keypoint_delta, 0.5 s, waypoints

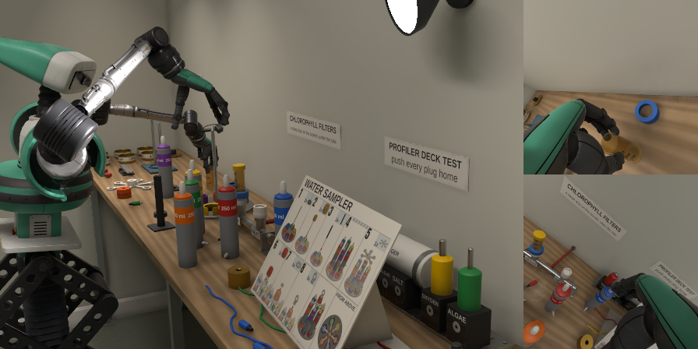R -162 237 1560, 0 100 0, 91 0 41, 96, tips 15 -12 123, 21 106 124, 4 106 125, -13 107 122, -28 104 102. L -217 537 2378, -1 100 0, -36 -1 -93, 23, tips 15 -27 124, 24 -64 125, 6 -65 125, -10 -40 64, -21 -39 57. Base. Camera 623, -1 23 97, 100 4 0

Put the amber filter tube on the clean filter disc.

R500500500 L500402499506501515496500486t501483496i498509498m500510497r500500494l500499496 B500500500
